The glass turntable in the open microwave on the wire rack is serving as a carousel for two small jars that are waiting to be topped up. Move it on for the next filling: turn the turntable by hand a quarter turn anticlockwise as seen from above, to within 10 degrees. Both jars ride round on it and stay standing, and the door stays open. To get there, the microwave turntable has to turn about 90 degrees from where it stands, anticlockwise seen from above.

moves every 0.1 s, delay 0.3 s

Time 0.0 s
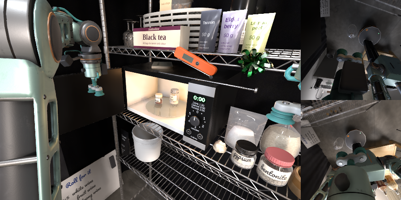C523 R549523293500600501573500432040e564498221 L450540374500600501574501432040e457495298

hold
L501501502501501500500
L503502506503503500500
L506505512506505500500
L510509520509508499500
L513512526511511499500
L514513529513512499500
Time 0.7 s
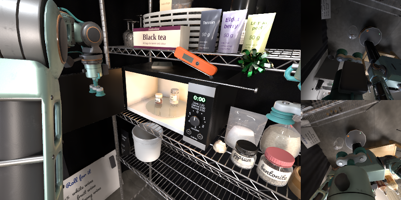C523 R549523293500600501573500432040e564498221 L451541376500600504572503430040e459495299

L514513530514513499500
L514513530514513499500
L515514530514513499500
L515514531514513499500
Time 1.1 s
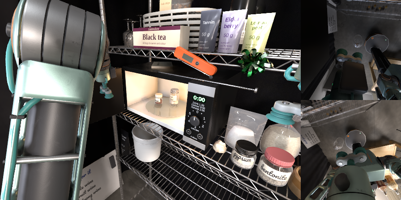C523 R549523293500600500573500432040e563498220 L456546387504598520560514421040e469498304

L515514531515513499500
L515514531515513498500
L515513530514513498500
L515514530514513499500
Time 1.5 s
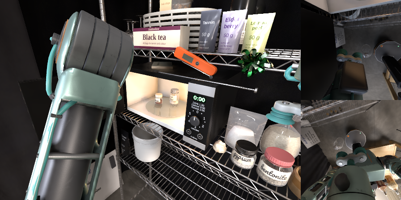C523 R549523293500600501573500432040e564498221 L463552400511592538543530415040e478502309

L516515529514513499500
L518515530515513499500
L520516529515513499500
L522517528514513499500
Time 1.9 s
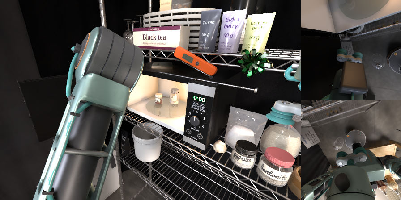C523 R549523293500600501573500432040e564498220 L470558413522583552527546416040e481506316

L525518527514513498500
L527519526514513498500
L530519526514513499500
L530519526513512499500
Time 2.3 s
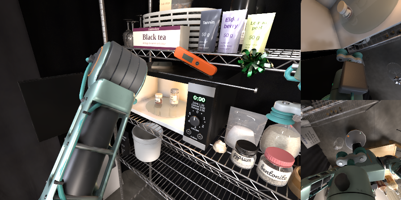C523 R549523293500600501573500432040e564498220 L479565426534570562512563423040e482512323

L530517526513512498500
L527513526511510498500
L521509522508507499500
L515505515506505499500
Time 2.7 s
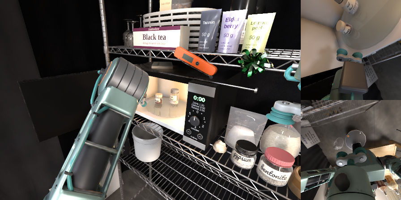C523 R549523293500600501573500432040e564498220 L492573437548557567499576435040e483520333

L508502508504503499500
L503500503
L501500500
hold
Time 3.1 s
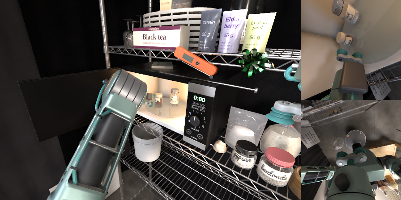C523 R549523293500600500573500432040e564498220 L500577445555549567494583444040e482528340

hold
L500501500
L500504500
L500505500
L500505500
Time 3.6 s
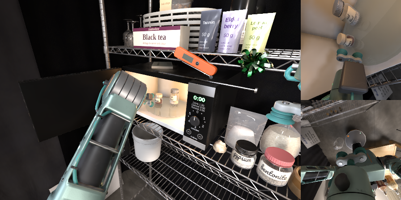C523 R549523293500600501573500432040e564498220 L501577446556548568495583445040e482529341

L500506499
L499506499
L500505500
L500505500
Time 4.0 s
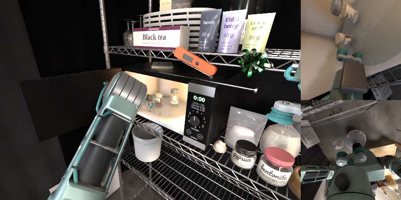C523 R549523293500600501573500432040e564498220 L501579446556548568495583445040e482530341

L500499500
hold
hold
hold
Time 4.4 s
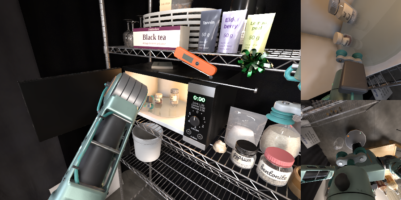C523 R549523293500600501573500432040e564498221 L501581446556548568495583445040e482531342

hold
hold
L501501495
L504502489
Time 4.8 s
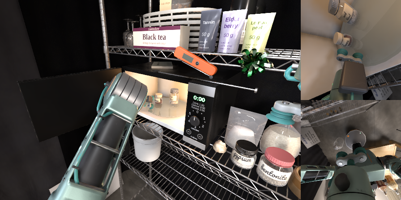C523 R549523293500600500573500432040e564498220 L501580446556548567495583445040e482530342

L509503483
L513503478
L517503477
L520503478
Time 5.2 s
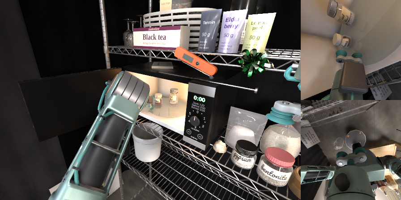C523 R549523293500600500573500432040e564498220 L502580443556548568495583445040e484529340

L523502481
L526503483
L528502486
L529502489
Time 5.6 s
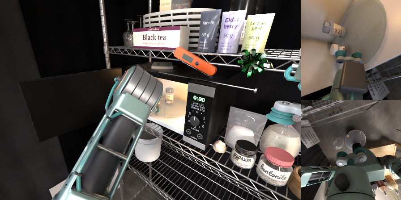C523 R549523293500600501573500432040e564498221 L509580434556548568495584445040e491525333

L530502493
L531503497
L529503501
L527502503
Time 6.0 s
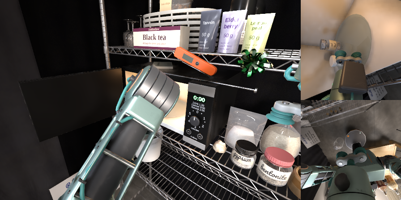C523 R549523293500600501573500432040e564498221 L520580428556548568495583445040e500523326

L521503503
L514502503
hold
L503502500
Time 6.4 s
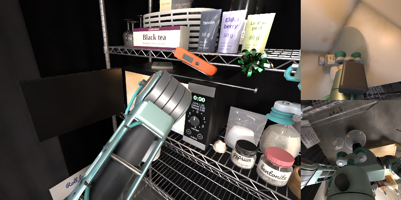C523 R549523293500600501573500432040e564498221 L532580428556548568495583445040e505526324

hold
hold
L501496500
L499490498
L490486488
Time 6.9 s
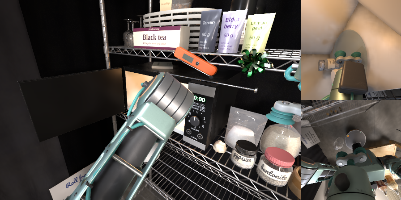C523 R549523293500600501573500432040e564498221 L534580429556548568495583445040e506526323

L479486476
L470490466
L464495461500501501500e496481478
L463499460499501501500
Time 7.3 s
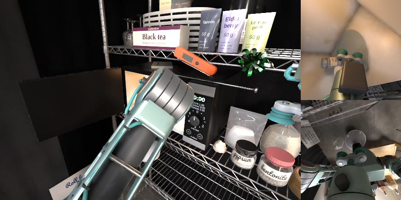C523 R549523293500600500573500432040e563498220 L531576425556548568495583445040e505524320

L464500461
L466499463
L469499466
L478499474
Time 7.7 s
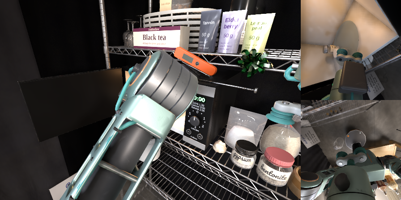C523 R549523293500600500573500432040e564498221 L516574409556548568495583445040e503515311

L486500484
L494501494
hold
hold
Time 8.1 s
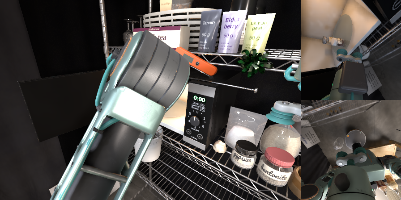C523 R549523293500600501573500432040e564498221 L505573396556548568495584445040e498508305

hold
hold
hold
hold
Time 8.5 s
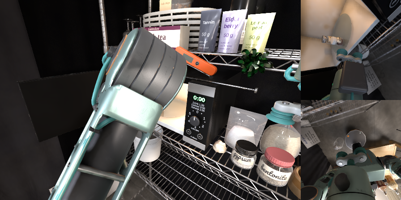C523 R549523293500600500573500432040e564498220 L504574395556548567495583445040e496507304

L500500500
hold
hold
hold
hold
